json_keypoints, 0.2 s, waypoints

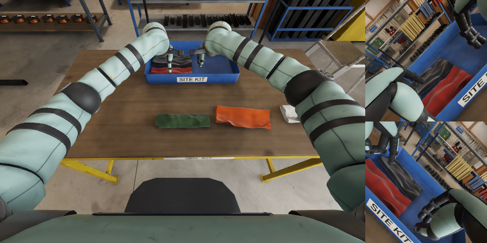R 662 -81 147, 6 8 -100, 100 7 7, 7, tips 13 29 104, 18 49 106, 4 49 106. L 662 53 145, 7 -8 -99, -100 6 -7, 61, tips 13 10 103, 13 -89 103, 5 -36 63. Base. Head 0 55. Camera 100 0 559, 52 0 -86, 0 -100 0
{"right": {"points": [654.7, -90.1, 266.1, 648.6, -81.8, 145.7, 675.7, -79.9, 147.6], "thumb": [12.8, 29.4, 104.3], "index": [17.7, 49.2, 105.5], "middle": [3.8, 49.2, 105.7]}, "left": {"points": [654.0, 62.4, 264.6, 621.9, 55.4, 142.3, 702.0, 50.6, 148.1], "thumb": [12.7, 10.4, 103.2], "index": [13.3, -89.0, 103.5], "middle": [5.2, -36.5, 62.6]}, "base": [0.0, 0.0, 0.000], "head": [0.000, 0.959]}

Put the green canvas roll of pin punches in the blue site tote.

{"right": {"points": [655.0, -89.9, 265.9, 645.2, -81.9, 145.3, 679.8, -79.5, 147.7], "thumb": [12.8, 20.4, 106.3], "index": [17.7, 60.2, 107.5], "middle": [3.8, 45.2, 101.7]}, "left": {"points": [654.3, 62.7, 264.4, 622.2, 55.6, 142.1, 702.4, 50.8, 147.9], "thumb": [12.9, 10.3, 103.0], "index": [13.3, -89.1, 103.5], "middle": [5.4, -36.5, 63.0]}, "base": [-0.2, -0.2, 0.000]}
